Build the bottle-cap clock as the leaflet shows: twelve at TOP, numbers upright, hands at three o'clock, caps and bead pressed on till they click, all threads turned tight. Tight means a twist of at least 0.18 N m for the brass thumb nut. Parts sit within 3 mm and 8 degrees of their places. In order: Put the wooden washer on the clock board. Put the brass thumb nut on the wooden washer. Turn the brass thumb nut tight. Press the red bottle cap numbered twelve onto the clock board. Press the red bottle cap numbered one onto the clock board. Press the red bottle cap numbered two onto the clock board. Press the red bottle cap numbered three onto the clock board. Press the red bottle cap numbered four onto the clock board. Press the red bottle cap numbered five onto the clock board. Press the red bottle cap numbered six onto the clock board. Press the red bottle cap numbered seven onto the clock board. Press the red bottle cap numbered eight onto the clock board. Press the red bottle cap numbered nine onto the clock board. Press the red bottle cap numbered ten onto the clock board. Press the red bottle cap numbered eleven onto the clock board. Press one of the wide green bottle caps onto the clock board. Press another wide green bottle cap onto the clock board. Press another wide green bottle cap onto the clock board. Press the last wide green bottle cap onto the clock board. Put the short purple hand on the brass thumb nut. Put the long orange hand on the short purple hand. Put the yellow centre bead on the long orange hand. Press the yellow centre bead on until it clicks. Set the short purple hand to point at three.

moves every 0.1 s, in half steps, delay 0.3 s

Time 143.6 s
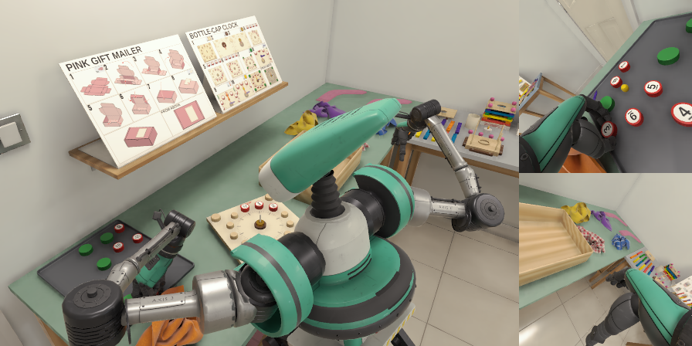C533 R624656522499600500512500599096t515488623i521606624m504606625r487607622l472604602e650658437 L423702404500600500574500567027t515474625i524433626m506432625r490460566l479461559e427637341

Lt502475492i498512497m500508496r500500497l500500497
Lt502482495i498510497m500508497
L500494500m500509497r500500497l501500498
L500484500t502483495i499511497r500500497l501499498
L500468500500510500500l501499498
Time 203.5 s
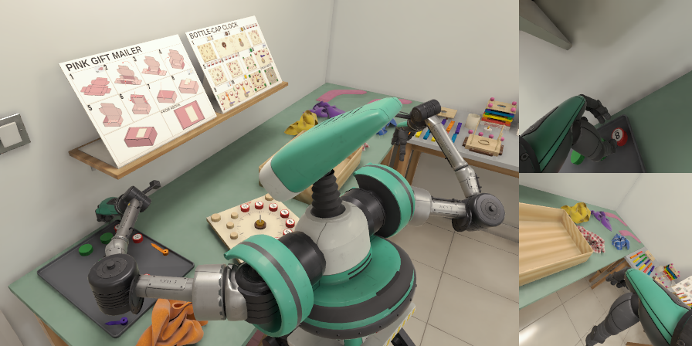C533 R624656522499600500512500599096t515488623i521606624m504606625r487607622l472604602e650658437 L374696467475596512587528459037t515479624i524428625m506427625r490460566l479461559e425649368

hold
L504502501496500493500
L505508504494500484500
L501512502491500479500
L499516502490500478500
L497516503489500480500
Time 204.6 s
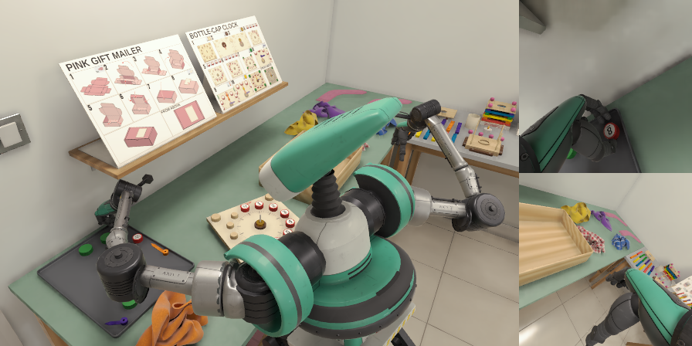C533 R624656522499600500512500599096t515488623i521606624m504606625r487607622l472604602e650658437 L376701467498600502591503458037t515479624i524428625m506427625r490460566l479461559e426649375

hold
Lt500496500i500505500m500505500
hold
Lt500496500i500506500m500505500
Lt500497500i500506500m500505500
Lt500497500i500503500m500505500
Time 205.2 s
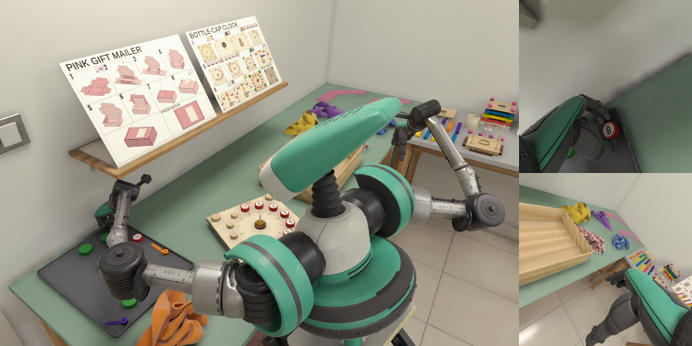C533 R624656522499600500512500599096t515488623i521606624m504606625r487607622l472604602e650658437 L376702467500600500591500458032t515477624i524430626m506430625r490460566l479461559e426649377

Lt500501500i500500499m500505500
Lt500496499i500504499m500501499
Lt501486497i499509498m500505498r500500498l500500499
Lt502480495i498511498m500507497r500500497l500500497
Lr500500497l501500497
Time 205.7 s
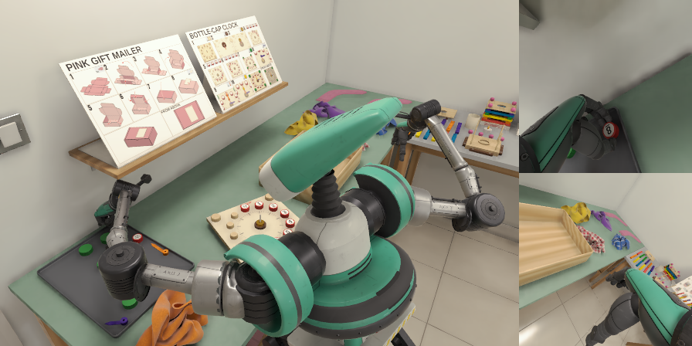C533 R624656522499600500512500599096t515488623i521606624m504606625r487607622l472604602e650658437 L376702467500600500591500458027t515477624i524434625m506436626r490460566l479461559e426649377

L502494499501500504500t502481495i498511497m499508497r500500497
L505486497505500512500t502481495r500500497l501499498
L516476494511500520500t502480495r500500497l500500498
L534468491513500527500t502480494i498512496r500500497l500500498
L554470486512508524500t502478494i498513496m500509497r500499497l500500498e494488448
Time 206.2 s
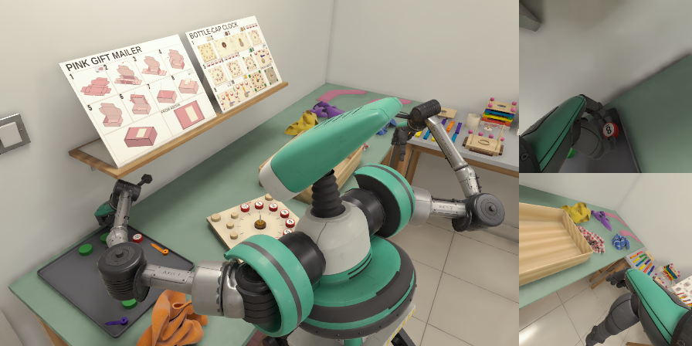C533 R624656522499600500512500599096t515488623i521606624m504606625r487607622l472604602e650658437 L376701467497600501591503458023t515474624i524436626m506437625r490460562l479461556e426649376

L567480484510522517500t502476492i498514495m500510496l500499498
L571488483505540510500t503475492i498515495l500499498
L571492483503560503500r499499498
L570488482501570498500l500499499
L570488482495574495500r499499499
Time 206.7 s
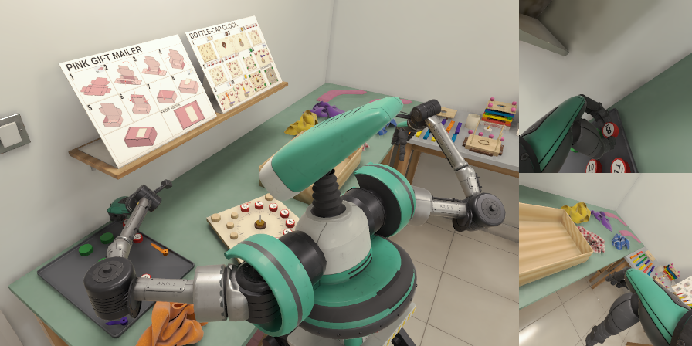C533 R624656522499600500512500599096t515488623i521606624m504606625r487607622l472604602e650657436 L387694465478597513583525450023t514474624i524436626m506437625r490459558l479460552e424647364

L569486484491574493500
L566482488490574493500e503480476
L568480488489574495500
L567480490488576497500
L567480490486576498500
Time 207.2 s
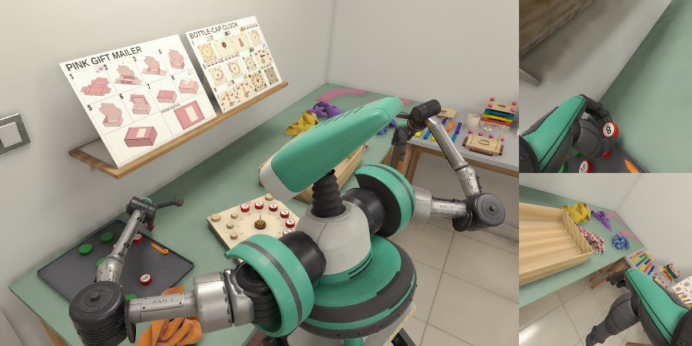C533 R624656522499600500512500599096t515488623i521606624m504606625r487607622l472604602e650657436 L407691461491598519537521409023t515474624i524436626m506437625r490458556l478459551e425646347

L570482489485576500500
L572484489487576501500
L572484489491576502500e496496543
L572486489493574502500e497494547
L574488488495574505500e498496551
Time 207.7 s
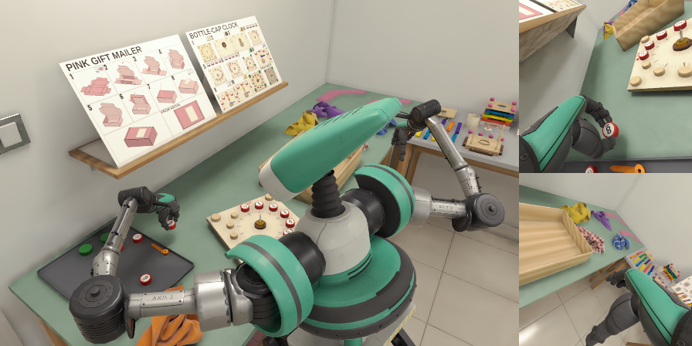C533 R624656522499600500512500599096t515488623i521606624m504606625r487607622l472604602e650658437 L426687458501600507470507405023t515474624i524436626m506437625r490458556l478459551e425644349

L574492488495576503500e499502554
L574492488498576501500e501500556
L572494487498574499500
L573496485498574499500
L573494485500574500500
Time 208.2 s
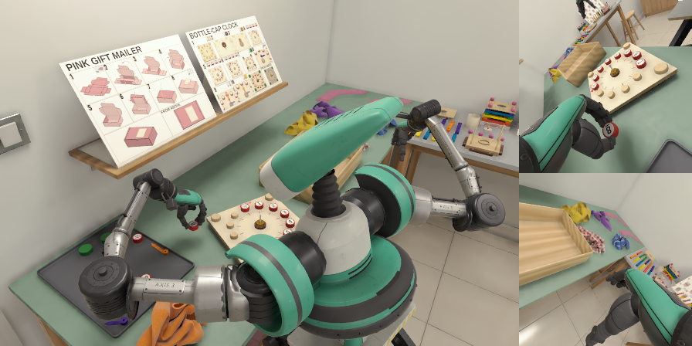C533 R624656522499600500512500599096t515488623i521606624m504606625r487607622l472604602e650657436 L445685455500600501416500445023t515474624i524436626m506437625r490458556l478459551e424644361

L575498486500574500500e512500566
L574500488499574498500e516498567
L572502487499574498500e520498568
L573506485498574499500e524502569
L571510485500574500500e528504570
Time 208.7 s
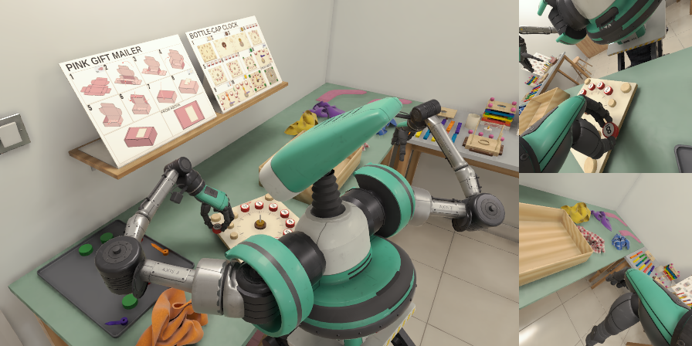C533 R624656522499600500512500599096t515488623i521606624m504606625r487607622l472604602e650658437 L465684451499600501401499510023t515474624i524436626m506437625r490458556l478459551e426645376

L560514486500568500500e528506562
L542520491500558500500e527508551
L524520495498544499500e523504538
L511516497498530499500e514496523
L504508499500518500500e507488512
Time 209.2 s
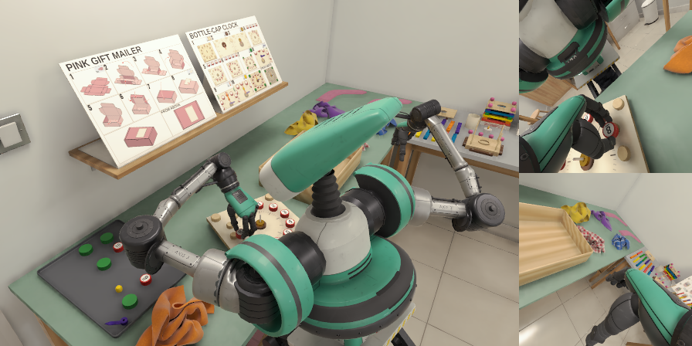C533 R624656522499600500512500599096t515488623i521606624m504606625r487607622l472604602e650658437 L483687448500600501428499569023t515474624i524436626m506437625r490458556l478459551e432645394

L500504500e503486505
L500502500e500488500
hold
hold
hold
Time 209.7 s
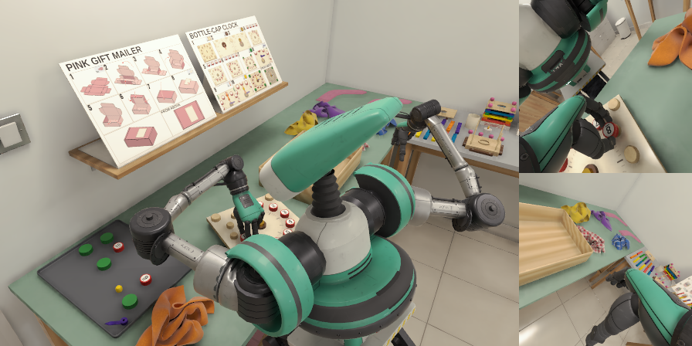C533 R624656522499600500512500599096t515488623i521606624m504606625r487607622l472604602e650658437 L485690448500600500444500583023t515474624i524436626m506437625r490458556l478459551e436644400

Li497516494r500499499
L499502496
L500506494500502500500
L500510494
L501510498
L500510500
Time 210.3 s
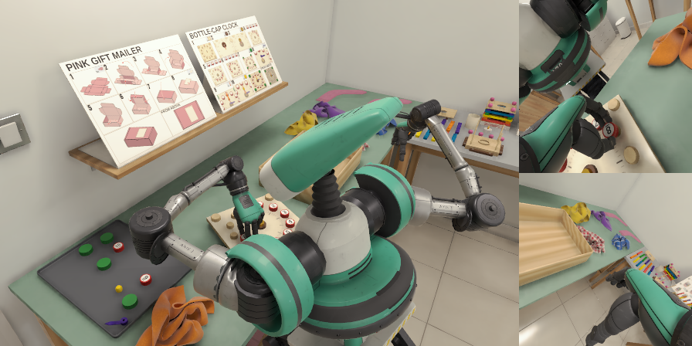C533 R624656522499600500512500599096t515488623i521606624m504606625r487607622l472604602e650658437 L485691447500600500444500583023t514474624i524436626m506437625r490457556l478459551e436643399

L500510500
L500512500
L500512500
L500510500
L501512498
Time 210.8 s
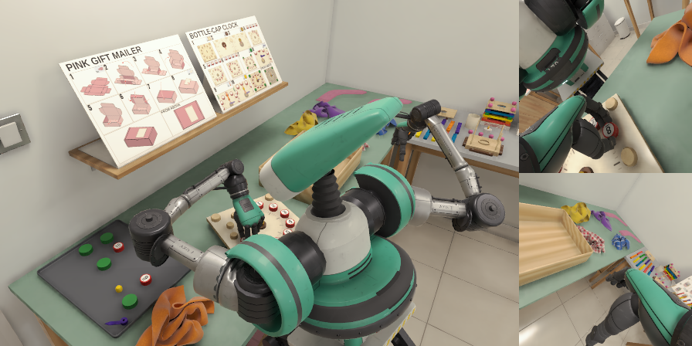C533 R624656522499600500512500599096t515488623i521606624m504606625r487607622l472604602e650658437 L485693447500600500444500583023t514474624i523436626m506437625r490457556l478459551e435645399

L501514498
L500518500i498515495m500508497
L498520499
L498522499
L499500502i498513496m500510496
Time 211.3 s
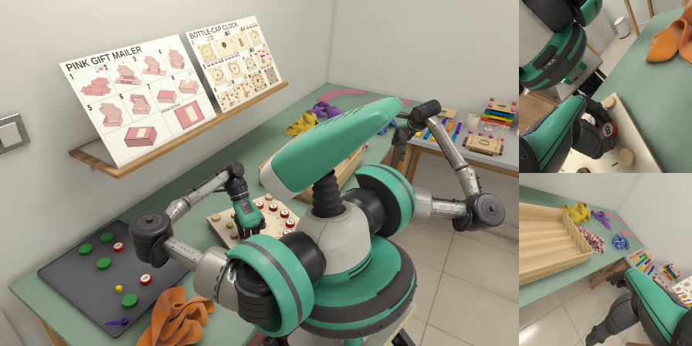C533 R624656522499600500512500599096t515488623i521606624m504606625r487607622l472604602e650657437 L485695447500600500444500583022t515474624i523437625m506438624r490457556l478459551e435646399

hold
hold
hold
hold
hold
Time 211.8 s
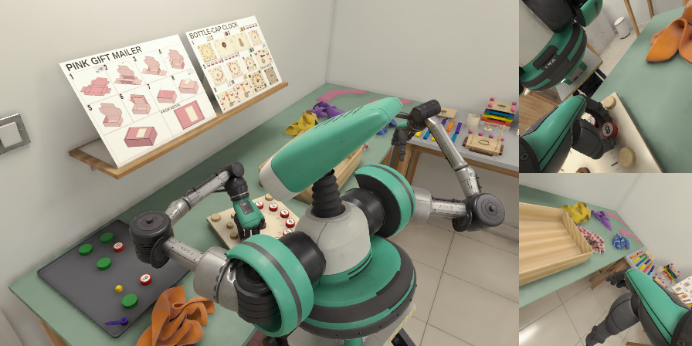C533 R624656522499600500512500599096t515488623i521606624m504606625r487607622l472604602e650658437 L485695447500600500444500583022t515474624i524436625m506437624r490457556l478459551e436646399

L498502499t501484496i498508498m500506498
L498500499t500497500i500502500m500501500
L498492499t500501500i500499500m500499500
L498480499500498500500t500501500i500499500m500499500
L489462495500488500500t500501499i500498499m500498499
L476448489500472500500t500502499i500498499m500498499
L450454477500454500500t500505500i500492500m500493500r500502502l500501502e465478432
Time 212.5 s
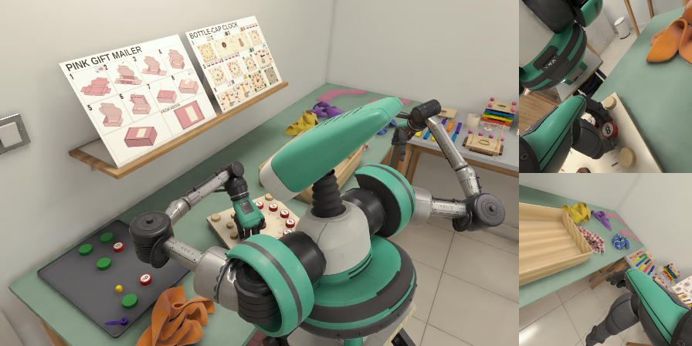C533 R624656522499600500512500599096t515488623i521606624m504606625r487607622l472604602e650658437 L485695447500600500444500583025t515476625i524435626m506436625r490457556l478459551e435646399

L426464468501442498500t500503500r500502506l500502505e458482401
L406480458501436498500i499496500m500495501r500502505l500501504e461494383
L396492456500436500500e470502379
L393500453500436500500r500499504l501500502e482504380
L392502455500436500500r500499504e493504388
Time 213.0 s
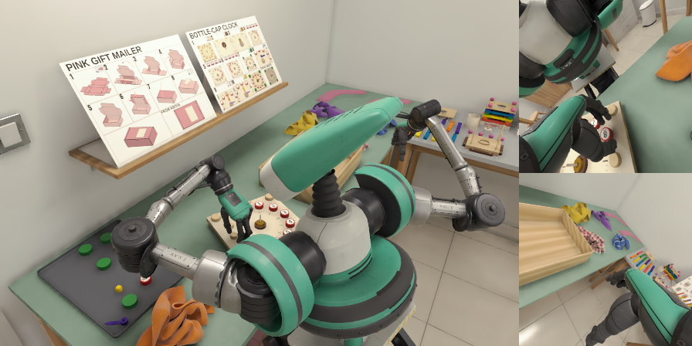C533 R624656522499600500512500599096t515488623i521606624m504606625r487607622l472604602e650657437 L475684442500600500421500562036t515480624i524428625m506430624r490459558l478460553e429642385

L392502455500436500500r500500504e502502392
L393506453498436499500l500500502e509504403
L392506455498436499500e515504413
L394514455500436500500e518504422
L405530460500436500500l501500501
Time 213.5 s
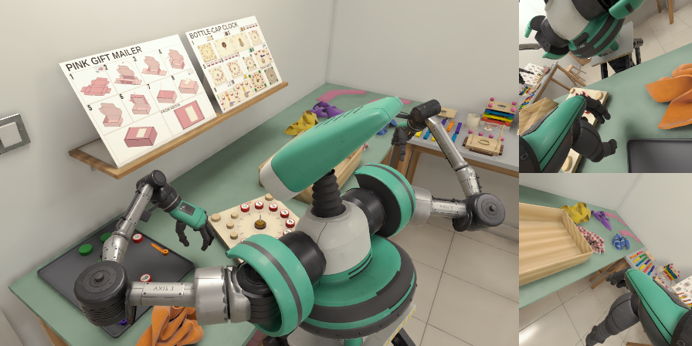C533 R624656522499600500512500599096t515488623i521606624m504606625r487607622l472604602e650657436 L446684429500600501400500506037t515480624i523427625m506428625r490459565l479460557e424643354

L420544467499436502500
L443544475499438502500
L461538483500444500500
L481526493500456500500
L492518498500470500500
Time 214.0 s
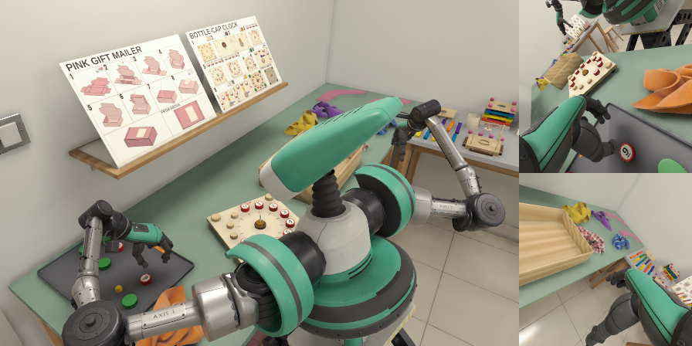C533 R624656522499600500512500599096t515488623i521606624m504606625r487607622l472604602e650657436 L420690417501600500414501448037t515480624i523427625m506427625r490460566l479460559e429644333

L500510500500482500500
L500506500
L502502501499498502500
hold
L500500500
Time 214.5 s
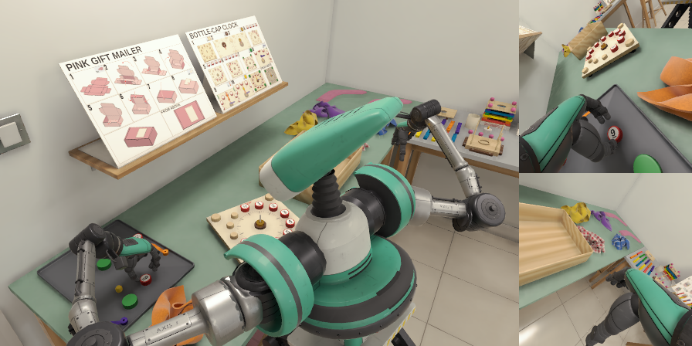C533 R624656522499600500512500599096t515488623i521606624m504606625r487607622l472604602e650657436 L415697415501600500439501421037t515480624i523427625m506427625r490460566l479460559e433645325

hold
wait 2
L497500497
L491504495502498501500
L492510498
L498516499
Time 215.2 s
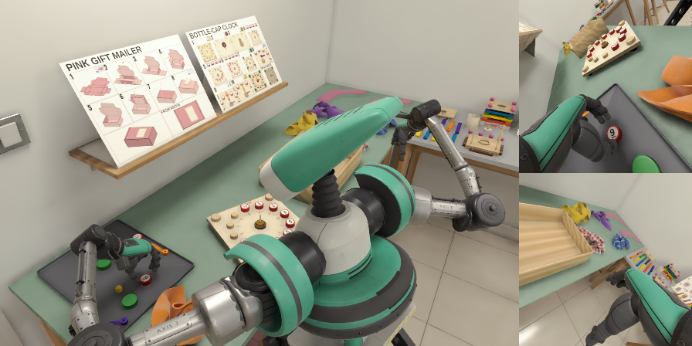C533 R624656522499600500512500599096t515488623i521606624m504606625r487607622l472604602e650657436 L415697415500600500439500420037t515480624i523427625m506427625r490460566l479460559e433645325

L502518501
L500516500
L500512500
L500508500
hold
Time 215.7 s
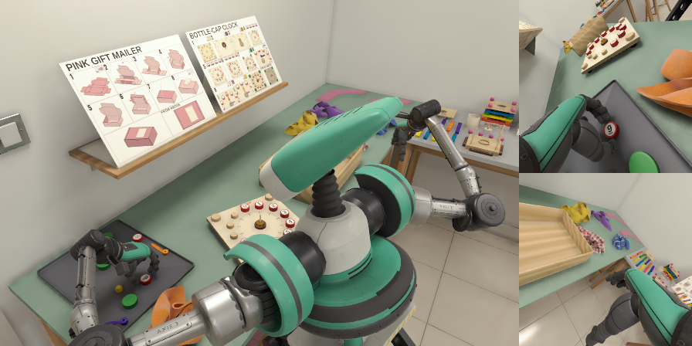C533 R624656522499600500512500599096t515488623i521606624m504606625r487607622l472604602e650657436 L414701414500600500440500420037t515480624i523427625m506427625r490460566l479460559e433646324

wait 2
Lt500496500i500504500m500505500
hold
Li500504500m500505500
Lt500497500i500504500m500505500
Li500504500m500505500
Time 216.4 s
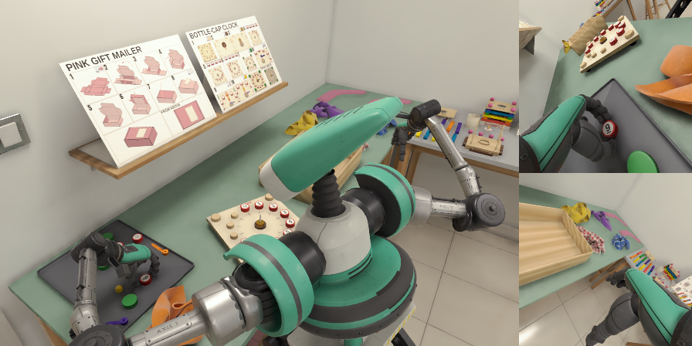C533 R624656522499600500512500599096t515488623i521606624m504606625r487607622l472604602e650657436 L413702414500600501440500420033t515478624i523430625m506430625r490460566l479460559e433646325

Lt500497500i500504500m500505500
Lt501500500i500501500m501500500
Lt501490498i500504499m500503498r500500499l500500499
Lt502480495i499508497m500508496r500500497l500500497
Lt502475492i498511496m499511495
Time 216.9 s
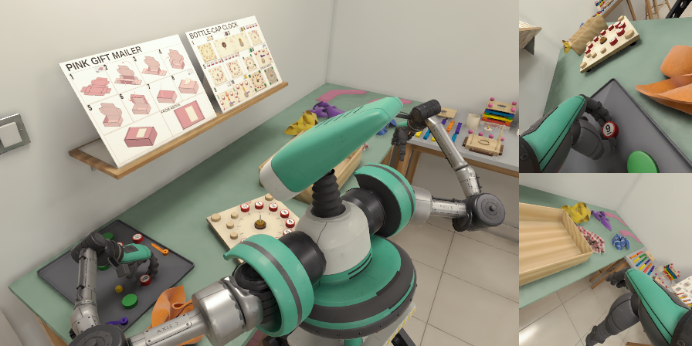C533 R624656522499600500512500599096t515488623i521606624m504606625r487607622l472604602e650657436 L413702414500600501440500420026t515476624i524434625m506436626r490460566l479460559e433646325

L500494500r500500497l501500498
L501484498t502476493i498513497m500512496r500500497l501499498
L505468504500496500500t502477493i498514496l501499498
L511456513500486500500r500500497l500500498
L522452533498474499500l500500498
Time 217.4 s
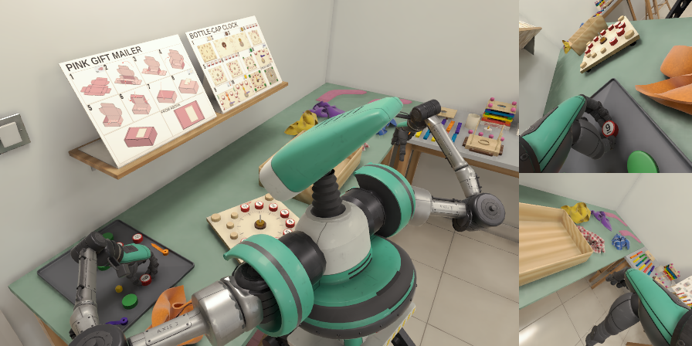C533 R624656522499600500512500599096t515488623i521606624m504606625r487607622l472604602e650657436 L413702414500600501440500420022t515473623i523434625m506437624r490460563l479460556e433646325

L538454557499462498500m499511495r500499497l500500498
L558464575499454498500t501484495i499510497m499508496r500499497l500499498
L573474585500452500500t501483495e484490533
L585482587500452500500t502480494i499512497m500509496r500499498l500499499e480488542
L595486581500452500500t502477493i498512496m500510496l500499499e476488554
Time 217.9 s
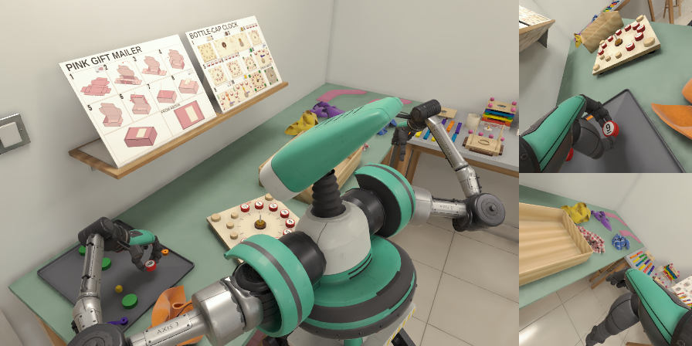C533 R624656522499600500512500599096t515488623i521606624m504606625r487607622l472604602e650657436 L419690424501600500460500408022t515473624i523434625m506437625r490459558l479459553e432644326

L605490570498452499500t503476492i498513496r500499499
L611488557499452502500r499498499
L612490545499452502500
L610492536500452500500
L602498527500452500500e492478616
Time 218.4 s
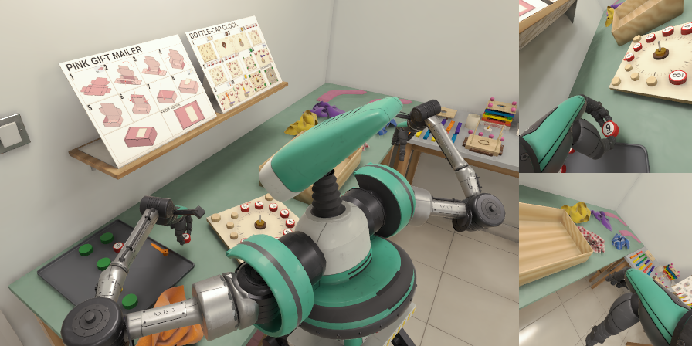C533 R624656522499600500512500599096t515488623i521606624m504606625r487607622l472604602e650658437 L441686444501600500499500400022t515473624i524435625m506438625r490458556l478458551e428642337

L590506521498452501500
L568514515499454502500
L545518509500460500500
L524518503500470500500
L508514500500480500500
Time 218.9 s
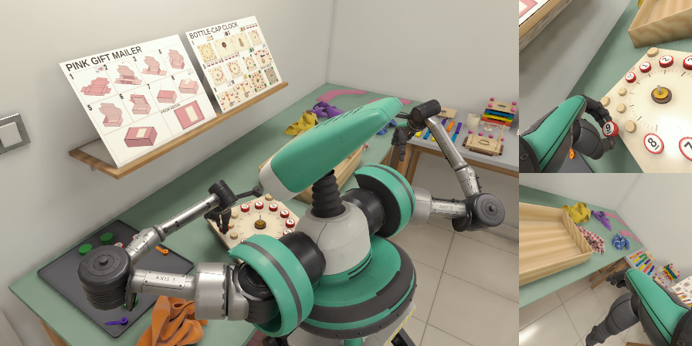C533 R624656522499600500512500599096t515488623i521606624m504606625r487607622l472604602e650658437 L471685454500600500545500411022t515473624i524435625m506438625r489457556l478458551e425637372

L502510501500488500500
L500506500
L500504500
hold
hold
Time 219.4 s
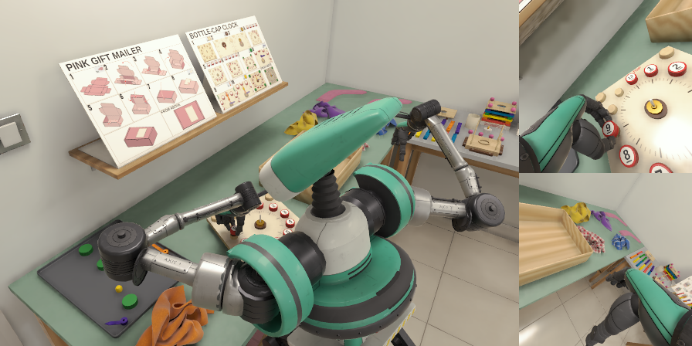C533 R624656522499600500512500599096t515488623i521606624m504606625r487607622l472604602e650658437 L475689455500600501563501422022t515473624i524435625m506438625r489457556l478458551e427638380

hold
L498500499500498500500
L496504499498494499500
L494508500498490501500
L496510501
L498510499
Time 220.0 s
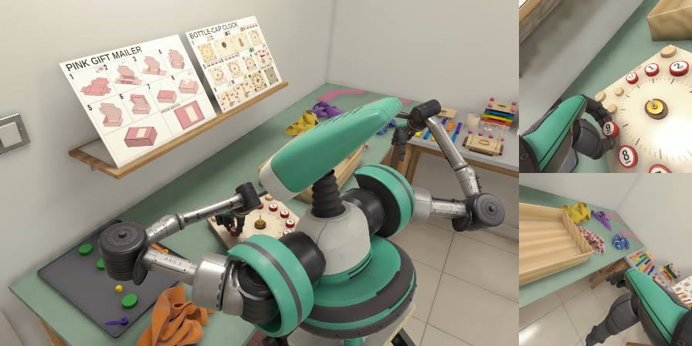C533 R624656522499600500512500599096t515488623i521606624m504606625r487607622l472604602e650658437 L475690456500600501564500423022t515473624i524435625m506438625r489457556l478458551e427638380

L501510498
L501510498
hold
hold
hold
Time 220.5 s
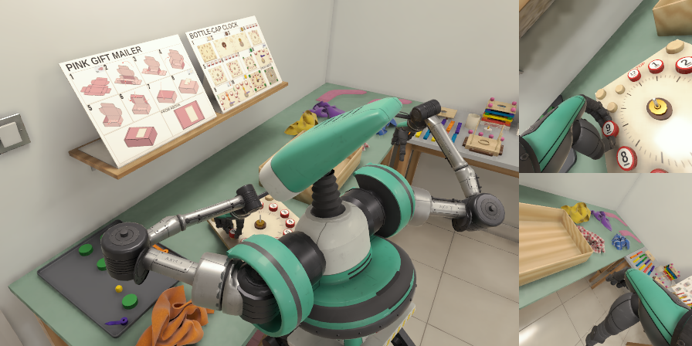C533 R624656522499600500512500599096t515488623i521606624m504606625r487607622l472604602e650658437 L474692455500600500567500426022t515473624i524434625m506437625r489457556l478458551e427639381

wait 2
L500502500
L500506500
L500508500
L501510498
L501512498e500500500
L502514499
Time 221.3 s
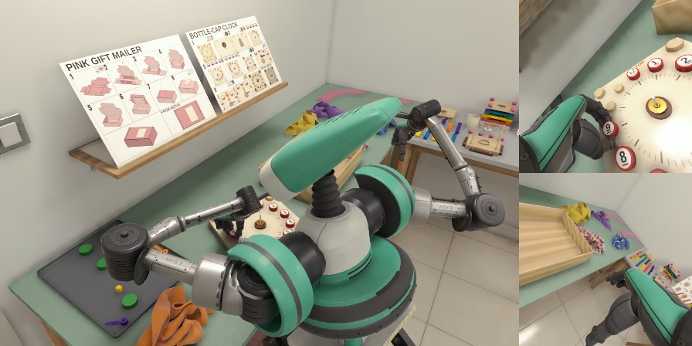C533 R624656522499600500512500599096t515488623i521606624m504606625r487607622l472604602e650658437 L474694456500600500567500425022t515473624i524434625m506437625r489457556l478458551e427640381

L502518499
L501522498499500498500
L501526498
L500500500498500499500
hold
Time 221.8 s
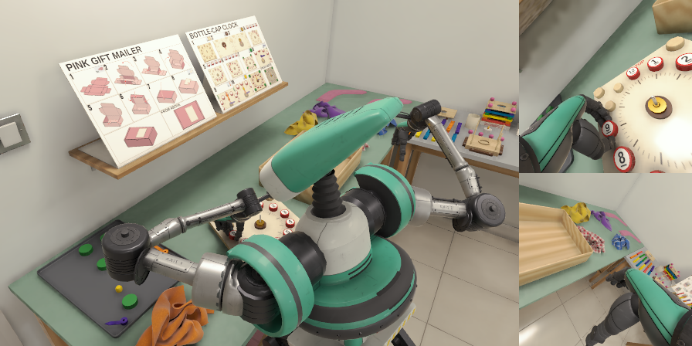C533 R624656522499600500512500599096t515488623i521606624m504606625r487607622l472604602e650658437 L474695456499600501567501426022t514473624i524435625m506438624r489457556l478458551e427640381

hold
hold
hold
hold
L502502499497500497500t502484496i499508498m500507497
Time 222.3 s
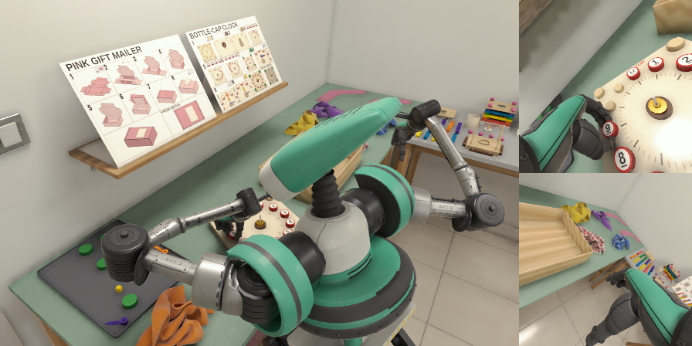C533 R624656522499600500512500599096t515488623i521606624m504606625r487607622l472604602e650658437 L474695456499600501567501426022t514474624i524435625m506438625r489457556l478458551e427640381

L502500499t500496499i500502499m500502499
L502492499t500501500i500499500m500499500
L500480500t500501500i500499500m500499500
L492462500498502499500t500502500i499499500m500499500
L476450497498504499500t500502500i500498500m500498500
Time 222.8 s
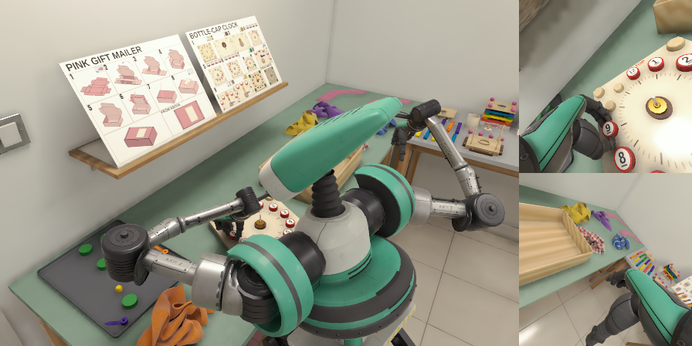C533 R624656522499600500512500599096t515488623i521606624m504606625r487607622l472604602e650658437 L474694456501600500567499426024t514474624i524434625m506437625r489457556l478458551e427640381

L445456497500508500500t501503500i500497500m500494500r500501502l500501501
L416470495500510500500i500497500m500494500r500502506l501502505e484492416
L396486491501510498500r500501504l500501503e488500403
L386500490502510499500r501503504l501502505e495508403
L382508489502510501500r501502504l501501504
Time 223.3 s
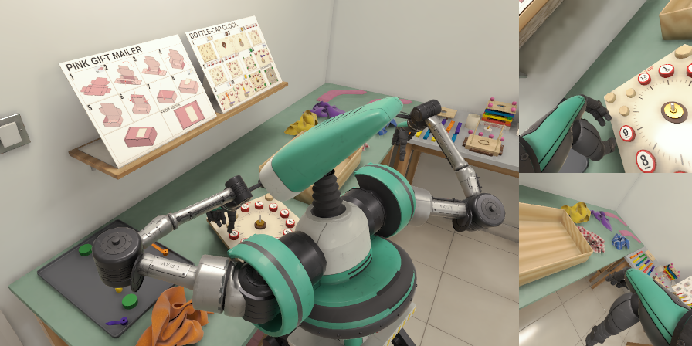C533 R624656522499600500512500599096t515488623i521606624m504606625r487607622l472604602e650658437 L466685455500600499564499423031t514478624i524430625m506432625r490458557l478459552e426637375

L384510490502510501500
L384510492502510499500r500500502l500500502
L382510491502510501500r499500502
L382510489502510501500l500500501
L382510489502510501500r500499501
